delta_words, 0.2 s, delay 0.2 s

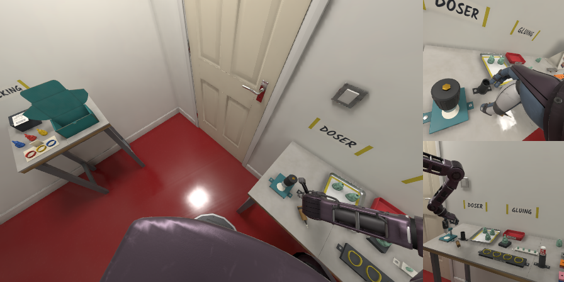R 412 643 140, -2 95 30, 100 0 4, 47, tips 13 10 104, 20 69 106, 5 69 105, -8 34 55, -18 33 50. Base. Camera 785, 0 84 55, 100 0 0

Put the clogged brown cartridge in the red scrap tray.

R right 18 down 28 near 33 tipaway 9 ccw 1 tipleft 1 open 1t499499500i500501500m500500500r500500500l500500500 B500500500
